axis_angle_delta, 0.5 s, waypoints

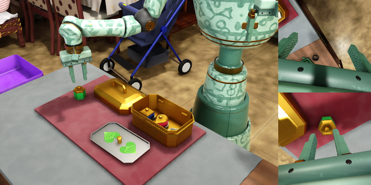R 144 -643 102, 0 1 -100, 37 -93 -1, 36. L 348 -23 356, 0 0 -100, 0 100 0, 110. Base. Camera 1198 -446 750, -82 3 -57, 4 100 -1

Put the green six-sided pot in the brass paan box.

right position: -0.6 -0.7 -0.6; rotation: -0.29 0.04 -0.96 1.3
left position: 0.0 0.0 0.0
base: 0.0 0.0 0.0
